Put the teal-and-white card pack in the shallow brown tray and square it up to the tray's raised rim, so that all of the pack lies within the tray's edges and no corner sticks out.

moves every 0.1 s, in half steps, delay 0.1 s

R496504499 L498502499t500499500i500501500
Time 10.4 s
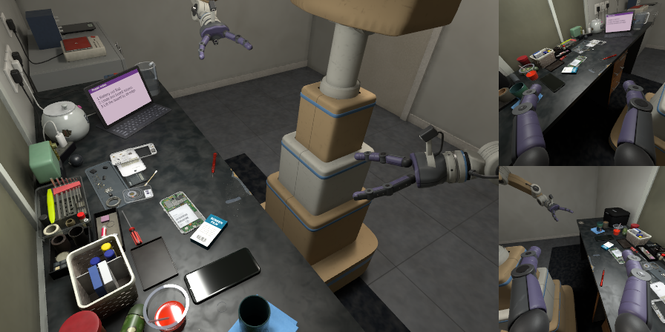C540 R481576478536522409407507465126t500426646i500574647e491543579 L557601368409533524529511595126t500575646i500426647e649541384

L484496498t500488500i500512500
L463484496t500488500i500512500
L442472494501500498500t500495500i500501500
L424462491500502496500t500491502i500515503
L412456489498504493500t500500499i500503500
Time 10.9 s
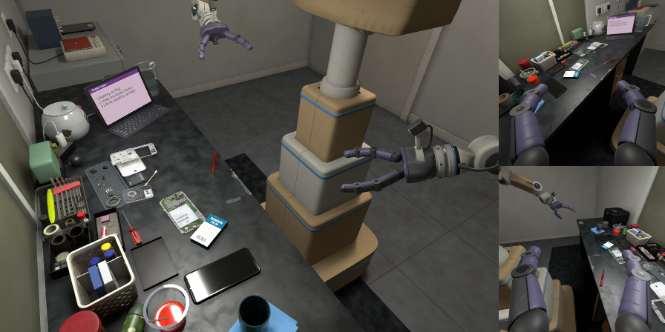C540 R481576478536522409407507465126t500426646i500574647e491543579 L546595368409534525530511595109t500562647i500437648e645543382

L407454489499504491500t500500499i500501499
R498502499 L407454491498504488500t500496500i500507500
L405454490498506488500t500479502i500531500
L405456490499506487500t500493501i500509501
R496504499 L401456489498506484500t500508499i500487498
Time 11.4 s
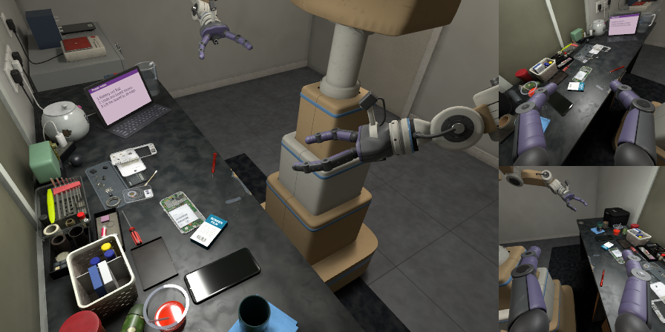C540 R481576478536522409407507465126t500426646i500574647e491543579 L522582366414543528535509593072t500548648i500460649e628544370

L400458491498506484500t500514498
L399458490498506484500
L398464492497508481500
L400470491495510479500
L406476493496510477500
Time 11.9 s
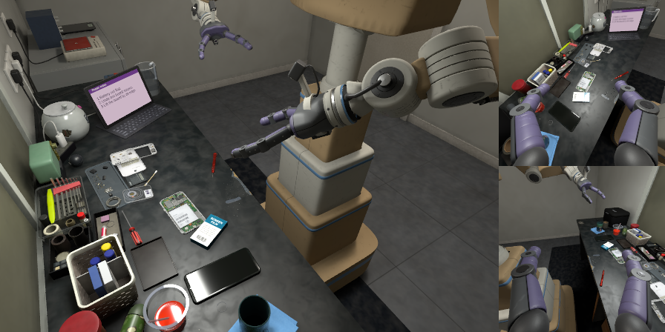C540 R481576478536522409407507465126t500426646i500574647e491543579 L499573364423555532542505591106t500562646i500439647e604541361

L416486495497510475500
L434500500495508479500
L450514502495506485500
L470518501
L484512498499500497500
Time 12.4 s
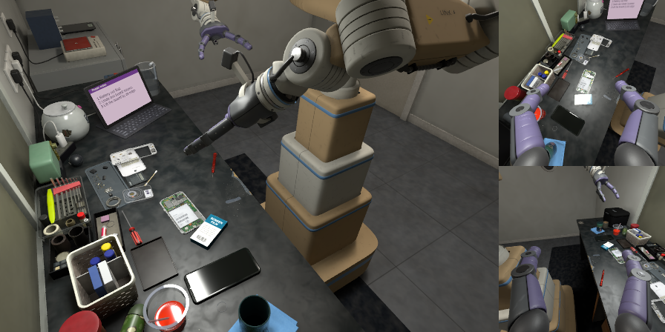C540 R481576478536522409407507465126t500426646i500574647e491543579 L482573365436568536549500587106t500562646i500439647e573527360

hold
hold
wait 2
L496508499
Re505504510 L496512499e509514499
Re506510513 L497516497e507520498
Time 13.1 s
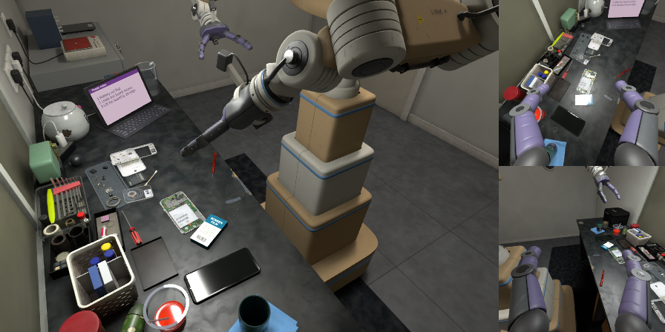C540 R481576478536522409407507465126t500426646i500574647e491543579 L481574365436569535549500587106t500562646i500439647e572528360

R496502499e506512513 L495520496e507524498
Re505512515 L495522496e506526500
R498502499e505516515 L497528497e506532500
Re505518515 L497532497e509534499
Re503522514 L497534497e509538499
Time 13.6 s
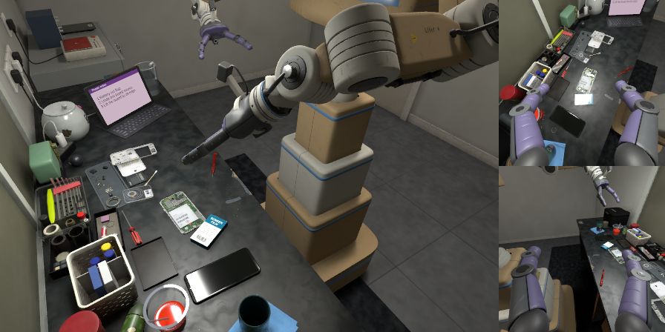C540 R481576478536523409407507465126t500426646i500574647e491547581 L481579365436569535549500587106t500562646i500439647e572535360

Re503524514 L497536497e507540498
Re502524516 L496540499e507544498
Re500526515 L496544499e507546498
Re500528515 L497546497e507548498
Re499528513 L497548497e507550498
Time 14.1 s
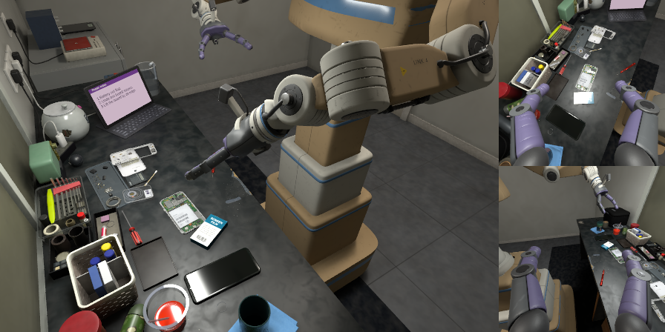C540 R481576478536523409407507465126t500426646i500574647e490555583 L481589365436569535549500587106t500562646i500439647e572545360

Re499528513 L497548497e507550498
R497502497e499528513 L496550499e507552498
Re497528512 L496548499e507550498
Re498528510 L496550499e506552500
Re498528510 L497550497e506550500
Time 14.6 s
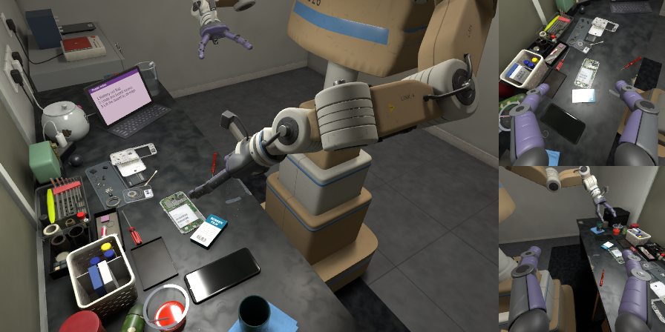C540 R480576478536523409407507465126t500426646i500574647e489562585 L481601365436569535549500587106t500562646i500439647e572557361

Re498528510 L497550497e507548498
Re496528509 L497546497e507546498
Re496526509 L497542497e507546498
Re497526507 L496542499e507546498
Re497526507 L496544499e507546498
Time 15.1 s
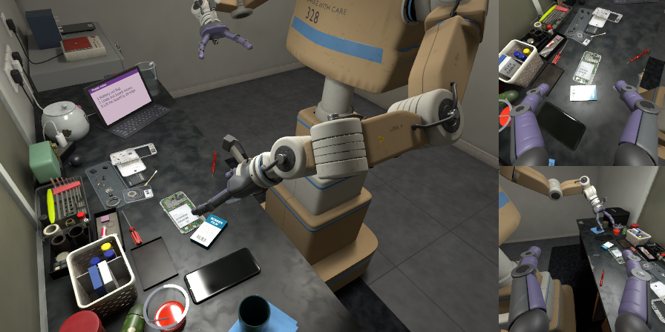C540 R481576478536523409407507465126t500426646i500574647e487570586 L481612365436569535549500587106t500562646i500439647e572569361

Re495526507 L497542497e507546498
Re495526507 L497540497e508546497
Re494528504 L497538497e506546496
Re494528504 L497534497e506544496
R497504497e496524505 L496530499e506538496
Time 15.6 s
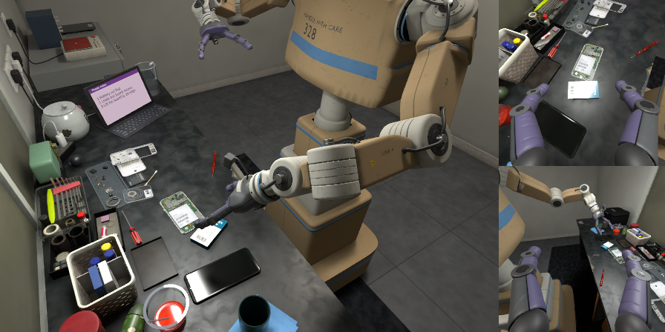C540 R481576478536523409407507465126t500426646i500574647e484577586 L481622365436569535549500587106t500562646i500439647e572580360

Re499518504 L496526499e505532498
Re499514504 L499524497e507526498
Re500512504 L499522497e507522498
R498504499 L499516497e504518500
L496512499e504514500
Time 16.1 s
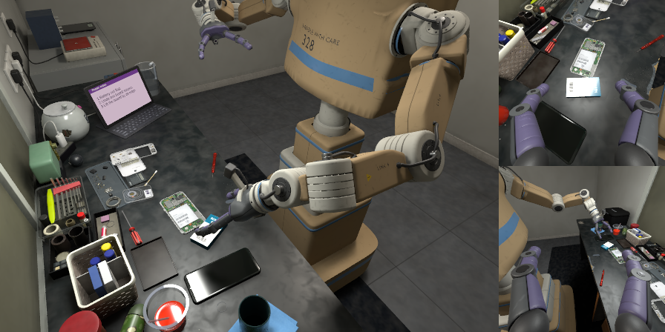C540 R481576478536523409407507465126t500426646i500574647e482581586 L481628365436569535549500587106t500562646i500439647e572585360

hold
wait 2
R497504497
hold
Lt500497500i500502500
L491518501t500494501i500505501
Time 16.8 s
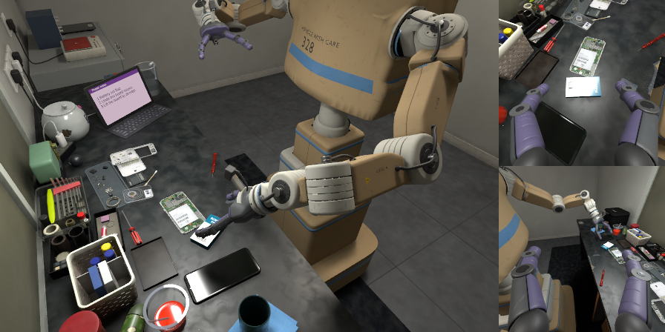C540 R481576478536522409407507465126t500426646i500574647e482581586 L481628365436568535549500587106t500562646i500439647e571586360

L485534505t500498500i500502500
L480550507t500496500i500505500
L480558507500502500500t500491500i500513501
L480560507t500502500i500499500
L483554504500500500500i500495499
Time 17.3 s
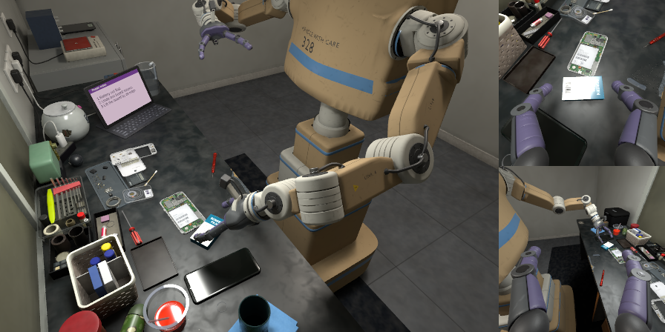C540 R481576478536522409407507465126t500426646i500574647e482581585 L478638367437568536550500587087t500552647i500449648e567588364

L488546502
L491536501
L492524499
hold
L494506498
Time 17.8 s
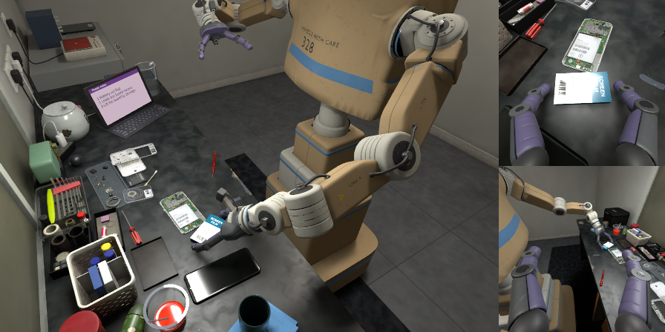C540 R481576478536522409407507465126t500426646i500574647e482581586 L476647368437568536550500587100t500559646i500442646e564588366

L496506499
hold
hold
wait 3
L496508494
L494508493
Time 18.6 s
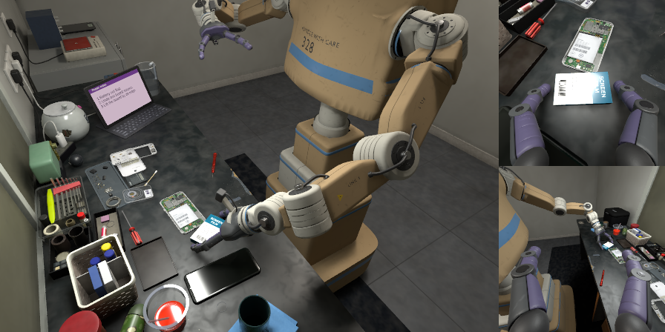C540 R481576478536522409407507465126t500426646i500574647e482581586 L475647368437569536550500587100t500559646i500442646e564588366

hold
hold
L496502499t500496499i500503500
Lt500493499i500511500
L497502497i500506500
